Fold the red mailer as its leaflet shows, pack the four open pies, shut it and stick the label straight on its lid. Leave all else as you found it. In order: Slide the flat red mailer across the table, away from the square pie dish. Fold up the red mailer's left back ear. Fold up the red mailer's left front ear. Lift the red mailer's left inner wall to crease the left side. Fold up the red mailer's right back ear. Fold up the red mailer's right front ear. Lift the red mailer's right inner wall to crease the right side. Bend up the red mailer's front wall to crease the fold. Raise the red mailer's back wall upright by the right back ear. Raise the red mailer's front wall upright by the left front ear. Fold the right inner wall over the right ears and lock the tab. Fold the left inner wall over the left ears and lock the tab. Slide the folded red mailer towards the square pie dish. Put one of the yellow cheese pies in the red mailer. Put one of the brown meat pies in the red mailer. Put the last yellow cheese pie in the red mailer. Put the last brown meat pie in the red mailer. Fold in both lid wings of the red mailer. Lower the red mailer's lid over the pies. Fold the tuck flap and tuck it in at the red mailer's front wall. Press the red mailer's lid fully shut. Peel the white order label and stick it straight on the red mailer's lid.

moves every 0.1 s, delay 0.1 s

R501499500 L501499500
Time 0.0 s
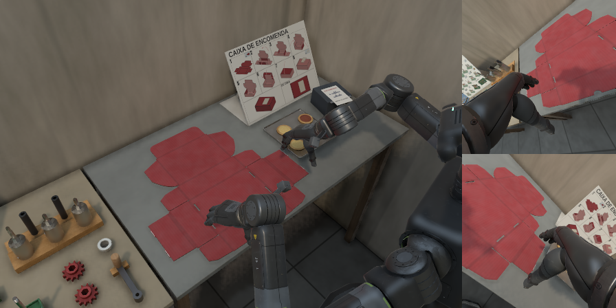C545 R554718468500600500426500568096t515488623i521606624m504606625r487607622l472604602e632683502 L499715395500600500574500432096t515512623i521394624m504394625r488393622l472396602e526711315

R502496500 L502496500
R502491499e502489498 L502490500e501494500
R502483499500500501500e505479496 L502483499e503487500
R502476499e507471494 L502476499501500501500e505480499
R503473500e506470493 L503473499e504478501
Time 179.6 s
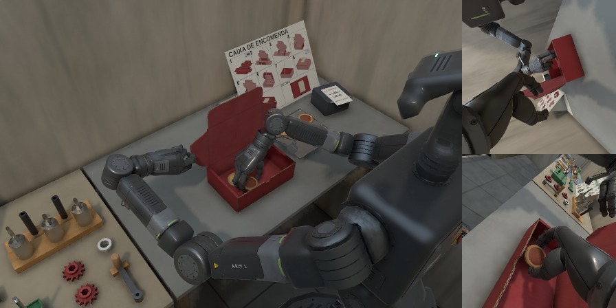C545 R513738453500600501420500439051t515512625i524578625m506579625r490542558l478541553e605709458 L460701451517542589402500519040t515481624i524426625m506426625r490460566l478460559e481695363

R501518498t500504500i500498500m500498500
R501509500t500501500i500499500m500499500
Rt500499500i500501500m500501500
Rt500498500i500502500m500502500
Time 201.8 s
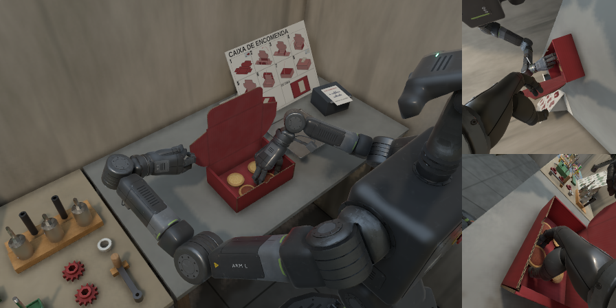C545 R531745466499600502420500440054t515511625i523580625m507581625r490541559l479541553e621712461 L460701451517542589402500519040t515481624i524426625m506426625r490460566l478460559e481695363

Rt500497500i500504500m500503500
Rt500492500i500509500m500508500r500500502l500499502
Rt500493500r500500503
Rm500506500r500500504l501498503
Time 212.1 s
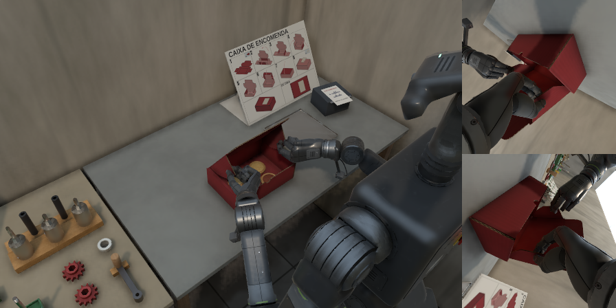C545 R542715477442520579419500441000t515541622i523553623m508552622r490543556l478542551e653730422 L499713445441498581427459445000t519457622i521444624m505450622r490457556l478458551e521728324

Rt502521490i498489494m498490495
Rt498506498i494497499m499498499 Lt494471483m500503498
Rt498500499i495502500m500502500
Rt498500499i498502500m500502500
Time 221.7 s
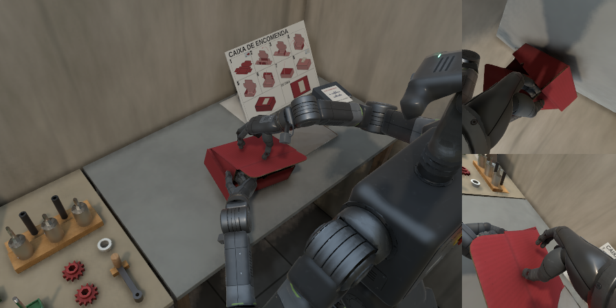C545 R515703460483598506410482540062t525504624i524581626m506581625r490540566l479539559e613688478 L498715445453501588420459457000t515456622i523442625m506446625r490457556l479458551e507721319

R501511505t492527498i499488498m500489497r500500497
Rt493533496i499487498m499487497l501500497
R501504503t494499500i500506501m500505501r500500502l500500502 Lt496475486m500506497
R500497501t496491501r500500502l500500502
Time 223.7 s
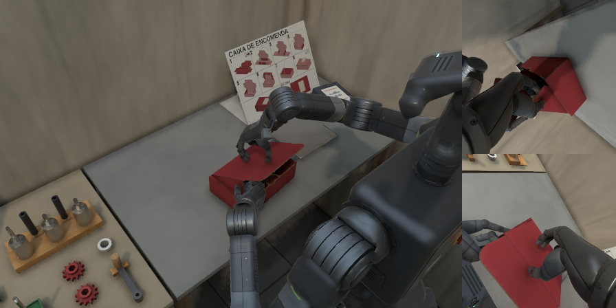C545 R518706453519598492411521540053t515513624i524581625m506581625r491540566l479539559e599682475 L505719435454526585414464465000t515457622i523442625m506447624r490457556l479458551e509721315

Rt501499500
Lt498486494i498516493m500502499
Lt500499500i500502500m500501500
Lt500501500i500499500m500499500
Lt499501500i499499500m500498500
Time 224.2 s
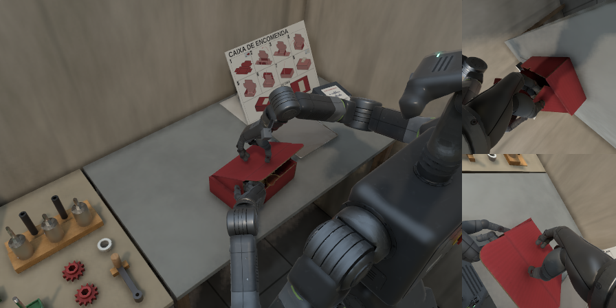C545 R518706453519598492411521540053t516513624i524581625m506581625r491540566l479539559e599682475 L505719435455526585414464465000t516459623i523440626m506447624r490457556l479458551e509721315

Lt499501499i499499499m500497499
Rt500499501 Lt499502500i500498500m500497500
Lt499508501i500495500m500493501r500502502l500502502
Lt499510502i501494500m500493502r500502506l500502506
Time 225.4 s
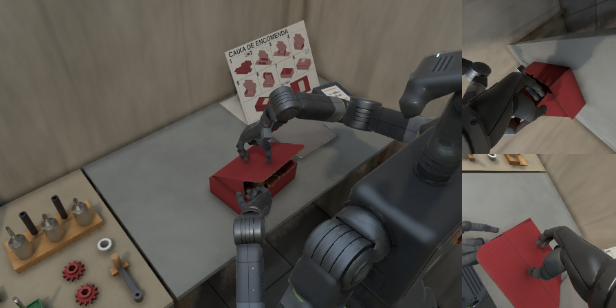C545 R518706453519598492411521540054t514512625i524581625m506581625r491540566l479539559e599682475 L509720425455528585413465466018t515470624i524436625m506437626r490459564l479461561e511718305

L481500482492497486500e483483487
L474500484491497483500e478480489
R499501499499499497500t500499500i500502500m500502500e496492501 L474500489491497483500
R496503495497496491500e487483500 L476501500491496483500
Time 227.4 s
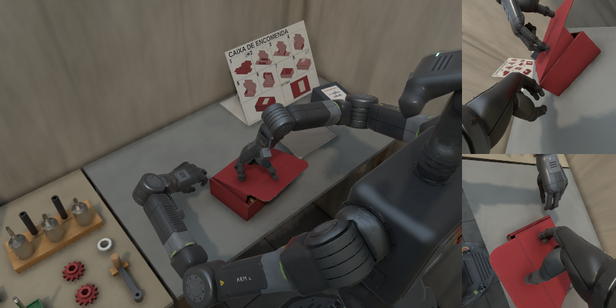C545 R520717443527596492408528528092t515494624i524605624m506599625r491540566l479539559e598681475 L470732451517589542427540445018t515470624i524436625m506437626r490459566l479461560e485704357

R508510495502500508500i500499501 L512511535493497486500
R505506497501500505500i499496501m500504500 L525511535493497488500
Ri499495501 L533510532495498491500
Ri499497501 L532506528497498495500
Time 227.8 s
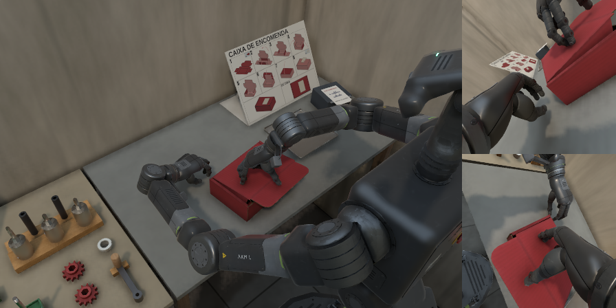C545 R521720442519598494406520528095t515492624i524602625m506601625r491540566l479539559e603684476 L479737464531589534436546439018t515470624i524436625m506437626r490459566l479461560e489700373

R501500499 L530503524498499497500
Rm501502501 L527500521
L522499517
L513499509
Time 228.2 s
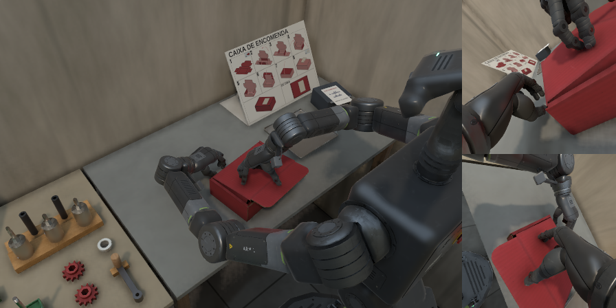C545 R521720442519598494406520528095t515492624i523602626m506602626r491540566l479539559e603684476 L489738473534588533438547437018t515470624i524436625m506437626r490459566l479461560e494701378

Rm501502500
hold
hold
hold
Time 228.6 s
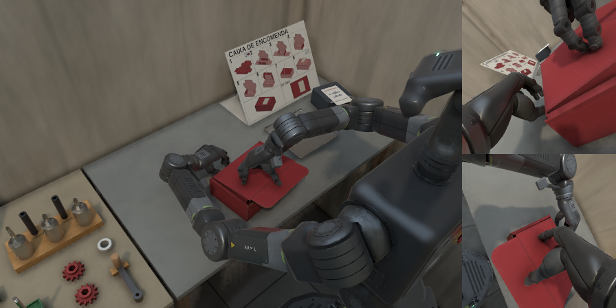C545 R521720442519598494406520528095t515492624i523601626m506602626r491540566l479539559e603684476 L490738473533588533438547437018t515470624i524436625m506437626r490459566l479461560e495702379

hold
R503504497501500504500t500499500i500501500m500501500 L502498497
R505507494502499508500 L504498493500499500500
R507509492503499511500 L505499491
R507509492503499511500t500499500i500502500m501501500 L506499490
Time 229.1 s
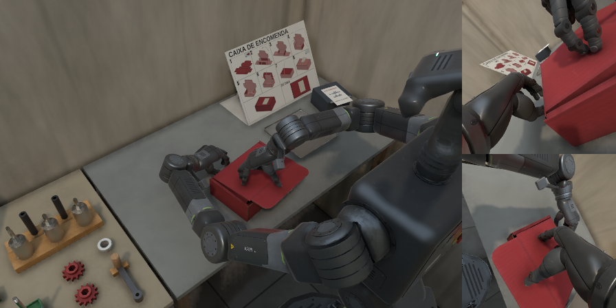C545 R522722441513599496405513528096t515491624i523601626m506604625r491540566l479539559e607687476 L491738472533588533438547437018t515470624i524436625m506437626r490459566l479461560e495704375

R507510492503500511500
R507510493503500511500e518512500
R506509495504500513500m501499500 L501499500
R506509498505500516500t501500500
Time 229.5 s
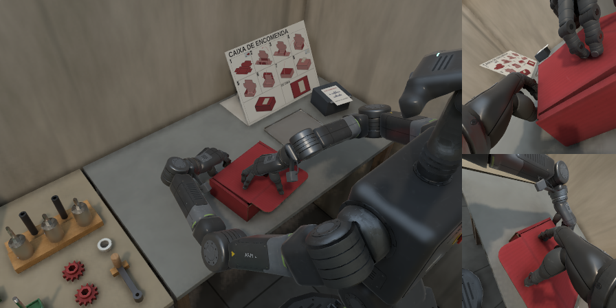C545 R524726438497600501404497528096t514491624i524603625m507604625r491540566l479539559e614692476 L492738470533588533438547437018t515470624i524436625m506437626r490459566l479461560e495706374

R504507500505500518500m500499500
R503507501505500518500
R501507504505500518500t500504501m499499500
R500508505505500518500t500507502i500497500m499497500
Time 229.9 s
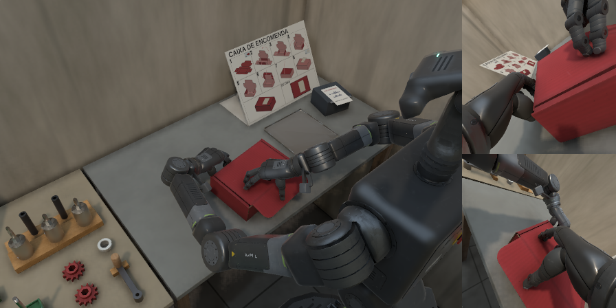C545 R524728438475597507407474527096t516487623i524603625m507604625r491540566l479539559e624698474 L492738470533588533438547437018t515470624i524436625m506437626r490459566l479461560e495705374

R500506507505500516500t499510503i500496501
R499502507505500514500t499517504i500494502m500495501r500500498l500500498
R499500505503500509500t498507502i501500500m500499500r499500500l500499500
R498500503502500505500t497506501i500501499l500500501 Lt501500500
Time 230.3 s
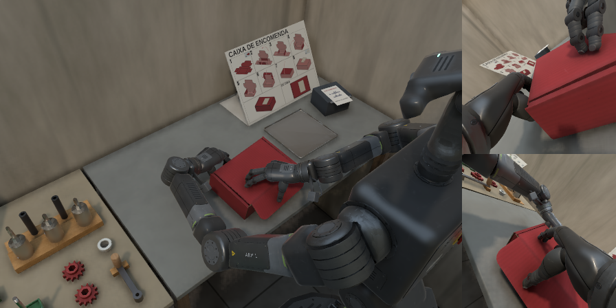C545 R524729440458590512414456525095t517490624i524599626m506600626r491540565l479539558e632703471 L492737470533588533438547437018t514470624i523437625m506437626r490459566l479461560e495705374

Rt497506501i500502499r500500501
Rt497508501 Li501499500
Rt496509502
R501499500500500500500t496510502 L501499499
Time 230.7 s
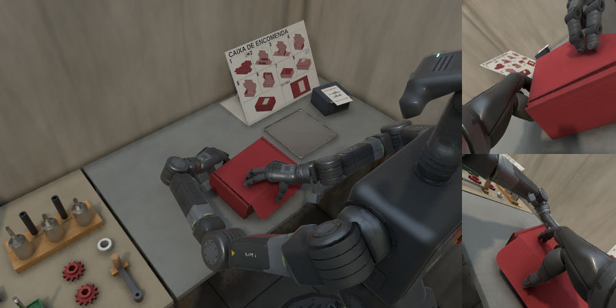C545 R523729440456589513414454525096t517488623i524600625m506601625r490540566l478539560e632703471 L492737470533588533438547437018t515470624i523437625m506437626r490459566l479461560e495705374

Rt496511502
Rt496511502 L501499499t500501500
R499499501t496511502 Li501499501
hold
hold
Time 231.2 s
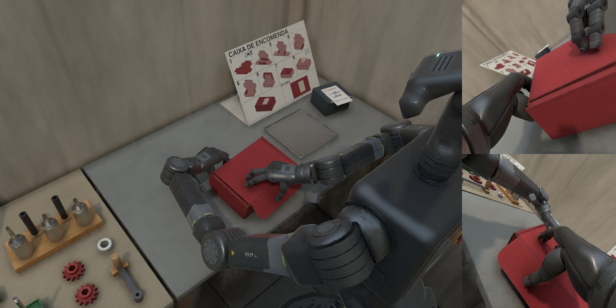C545 R524729439457590512414455525093t515492624i524600625m506601625r490540566l478539560e632703471 L492737470533588533438547437019t515471624i524437626m506437626r490459566l479461560e494705374

R497499504502500502500t497510502
R495498505502500503500t497510502 L503500498
R496498505502500503500t497511502 L503501498t500499500
Li501498500
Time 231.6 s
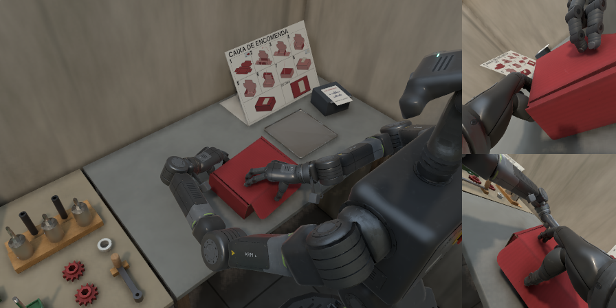C545 R523728440456589512415454525094t515492624i524600625m506601625r490540566l478539560e632703471 L492737470533588534439547437019t515471624i524437626m506437626r490459566l479461560e495705374

hold
Rt497512502
hold
Rt497513502
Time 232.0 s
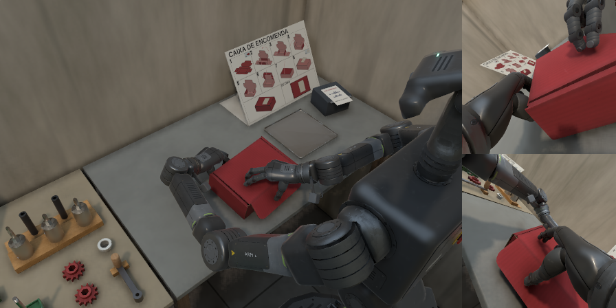C545 R523728440455589513415454525093t515492624i524600625m506601625r490540566l478539560e632703471 L492738470533588533439547437018t515470624i524437625m506437626r490459566l479461560e495705374

R498499503
hold
Li501498500
Ri500501500m500501500
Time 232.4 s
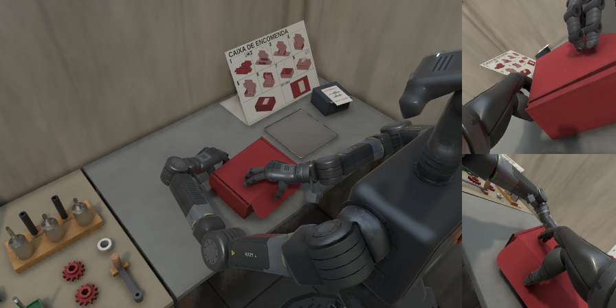C545 R523728440455589513415454525092t515493624i524600625m506601625r490540566l478539560e632703471 L492738470533588533439547437018t515470624i524437625m506437626r490459566l479461560e495705374

R497500503501501500500t497511502 L502502500498501501500
R496500504500501498500t497510502i500502500 L501505502496502502500
R495500504500501497500i500501500m500501500 L500507504495503503500
R495501504500502496500t498508502i500501500m500502500 L500507504495503503500
R495501504500502496500t498507502 L500507504495503502500
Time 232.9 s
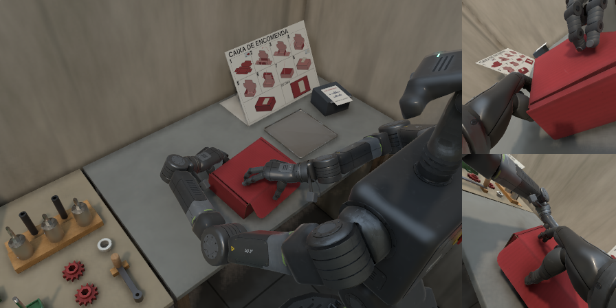C545 R522728441459590512413457526093t514494625i524602625m506602625r490540566l478539560e629702471 L491740472532591528436542436018t515470624i524436625m506437626r490459566l479461560e494701379

R496501504499502497500t500503501i500499500m500499500 L500506503495502502500
R497501505501501501500t501504501i500497501m500497500l500500499 L500504502i500498501
R498501505502500506500t501509501i500495501m500494500r500500498l500500497 L500501501499501501500
R499500505503500507500t501518503i499492502m500490501r500500497l501500497
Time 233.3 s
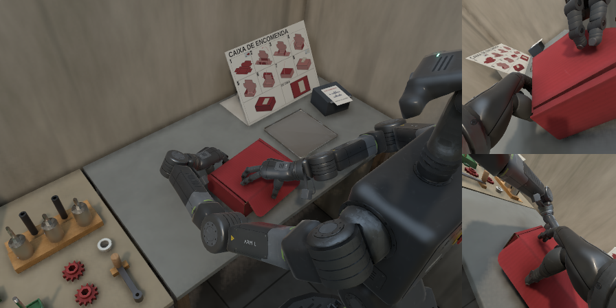C545 R521728442462592513413460528092t514494625i524601626m506601625r490540566l478539560e628702471 L491742473531592523434538435019t515470624i524435625m506437626r490459566l479461560e494698383

R499498505503500507500t501522503i499491502m500490501
R498496506502500506500t500527501i499490501m500489500r500500497l501501498
R497495506502501506500t499524500r500500497l501500498 L502500498
R497496506t498519499m500497499l500500498 Li501500500
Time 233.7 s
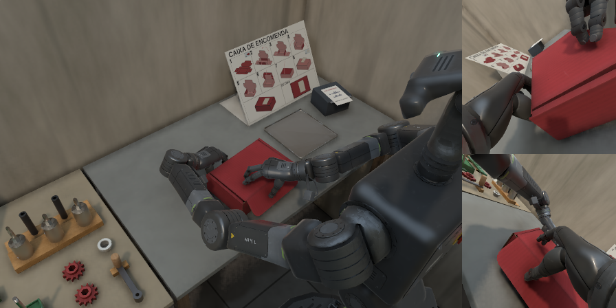C545 R521727443456589514415454527070t518503627i523589628m506588626r490540562l479540556e631703471 L490742473531592523434538435019t515470624i523436626m506437626r490459566l479461560e494698383

Rt496490497i501510497m500511499r500500502l500500503
Rt495487497m500511500r500499503
Rt494487497i501509498m500509500l500500503 L503500498
Rt493492498r500500502l500500502 L502500498500500501500
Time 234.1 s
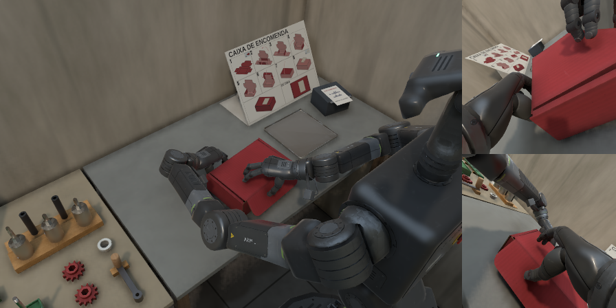C545 R520726443454588515417452527086t518495624i523596625m506596625r491539563l479540558e631704471 L490742473531592522434538436018t515470624i523436626m506437626r490459566l479461560e494698383

Rl500499501
Rt494500500 Li501500500
Rt494502500r499501501
R500501502t495504500
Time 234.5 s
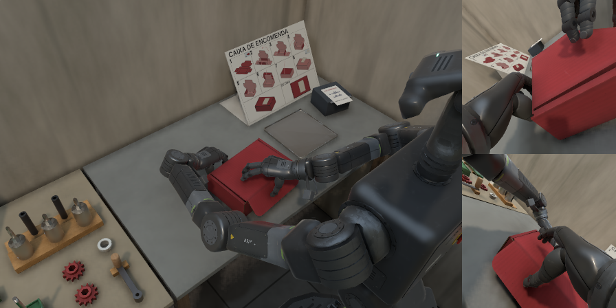C545 R520726444454587515417451527094t516489623i524598625m506597625r491540565l479539559e631704470 L490742473531593522434538435018t515470624i524436626m506437626r490459566l479461560e494698383

R500504503t495505501
R499506504t495506501r500500501
R498507505t496507501
R497507505t496508501
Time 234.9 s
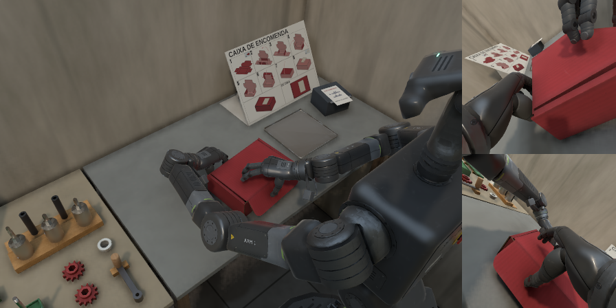C545 R520727444454587515417451527092t514491623i524598625m506597625r490540566l479539559e631704470 L490742473530593523434538435018t515470624i524436626m506437626r490459566l479461560e494698383

R496506507t496509502
R494504509t496509502
Rt496510502e500498502
Rt496513502
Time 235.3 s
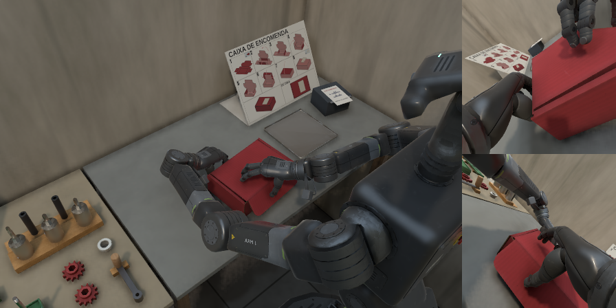C545 R519727444455588514416453527094t515489623i524598625m506597625r490540566l479539559e630703471 L490742473530593523434537435018t515470624i524437625m506437626r490459566l479461560e494698383

Rt495516503 Li501499500
Rt495517503
Rt495518503
R497502506t495519503
R497498506t495520502 Li501498500
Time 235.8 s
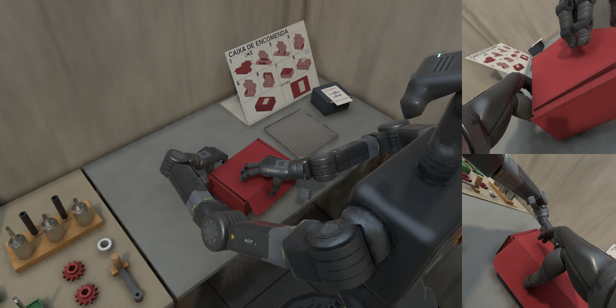C545 R519728444455588514416453527093t516490623i524598625m506597625r490540566l479539559e629703471 L490742473530593523434537435018t515470624i523437625m506437626r490459566l479461560e494698383

R497497505t495520502
R497497505t495520502
Rt495520502
R498498504t494520502
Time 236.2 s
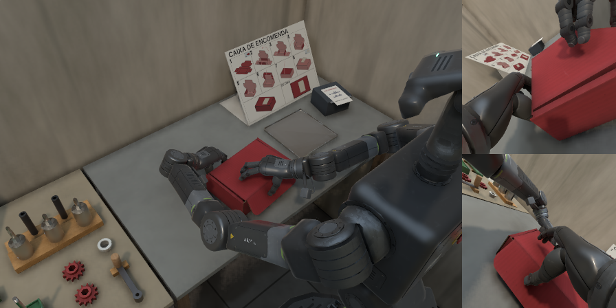C545 R519727445455588514416453527090t516493624i524598625m506597625r490540566l479539559e629703471 L490742473530593522434537435018t515470624i523437625m506437626r490459566l479461560e494698383

Rt494521502
R499499504t494518503i500502500m500503500 Li502497501
R500501501503500505500
R502502498504500508500t494516503i500503500m500503500
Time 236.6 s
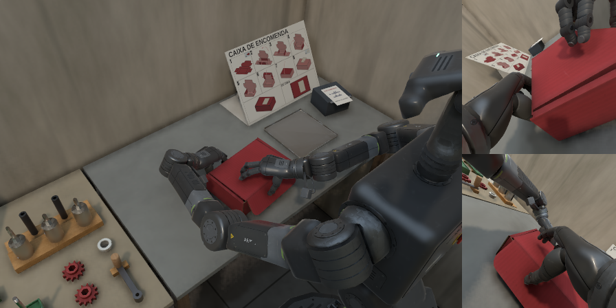C545 R519727444453587515417451527090t515494625i524600625m506600625r490540566l479539559e630703471 L490742473530593522434537435018t515470624i523437625m506437626r490459566l479461560e494698383

R504504495504500509500t494514502i500503500m500504500
R504506495504500509500t496511502i500503500 Lt500501500i503497501
R504507495503501509500t498505501i500504499m500505500
R504508494503501508500t500502500i500502499m500503500
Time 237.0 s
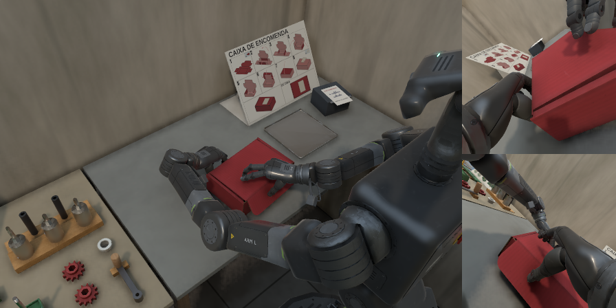C545 R521727442445582518422442525089t511500626i524604625m506604625r490540566l479539559e635708467 L490741473530593523434538435019t515470624i524436626m506437626r490459566l479461560e494698383

R503509495503500506500t501498500i500502500m500503500 Li502497500
R502510496503500505500t501496499 Lt500499500
R500511498t502495499
R498510501t501495499
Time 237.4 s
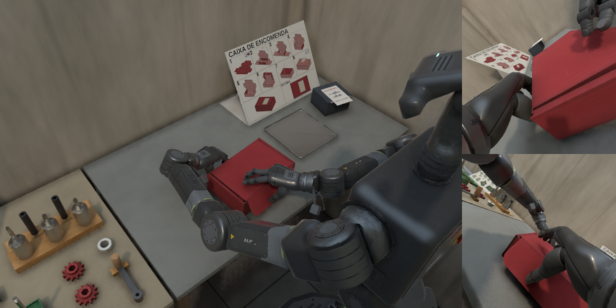C545 R522730439441578520426438524096t514494625i524605624m506606625r490540566l479539559e638712463 L490742473530593523434538435019t515470624i525435625m506437626r490459566l479461560e494698383

R497505504t501496499 Li501499500
R496500505t500498499
R497498505501500502500t499499500 Li501500500
Rt498501500 Li500500501
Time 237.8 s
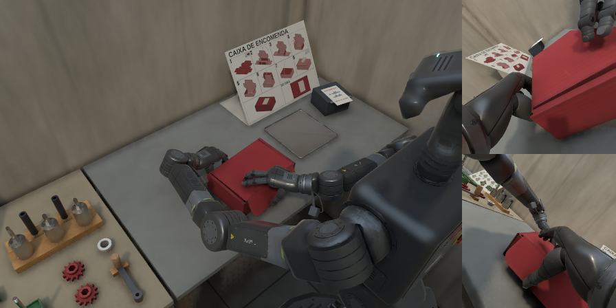C545 R521731440440578520426437524096t517486622i524606624m506606625r490540566l479539559e638712462 L490742473530593523434538435019t515470624i525435625m506437626r490459566l479461560e494698383

Rt497502501 Li500501501
Rt496503501
Rt496504501
R500501502501500502500
R501504501502500504500t495505501e505503496
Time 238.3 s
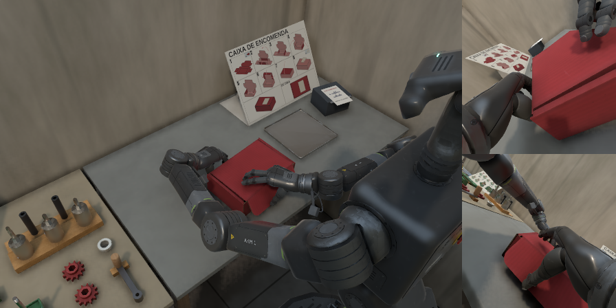C545 R521731440440578519426437524096t517486622i524606624m506606625r490540566l479539559e638712462 L490742473531593523434538435019t515470624i524436626m506437626r490459566l479461560e494698383

R502507500503501506500e508506492 Li500501499
R502508501503501506500e508506492 Lt500501500
R500507503t496504501e506505493
R497502505502500503500t496505501
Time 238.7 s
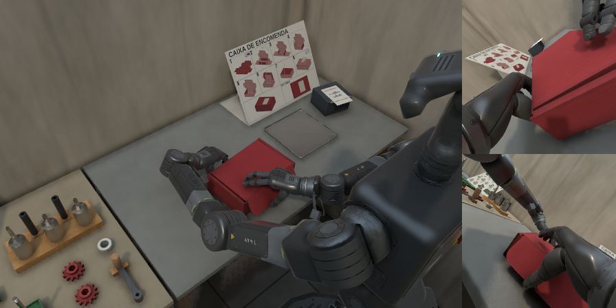C545 R522733440436574521430433523096t515486622i524606624m506606625r490540566l479539559e640714460 L490742473530593522434538435018t515470624i523437625m506437626r490459566l479461560e494698383

R496497504t496506501
R496495505t496508502 Lt500499500
R496493506 Li501499500
R495493506t497509502
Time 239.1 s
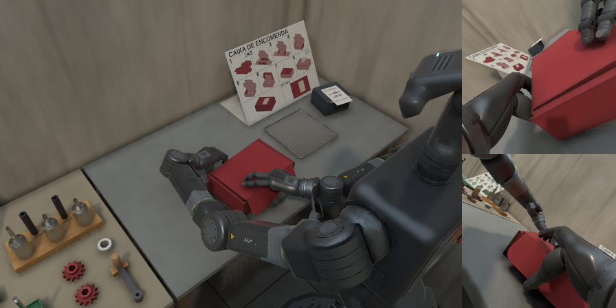C545 R520733441435573522431432523096t514484622i524606624m506606625r490540566l479539559e640714460 L490742473530593522434537435018t515470624i523438625m506437626r490459566l479461560e494698383

R495493506t497511502
hold
Rt497509502 Li502497501
Rt496506501
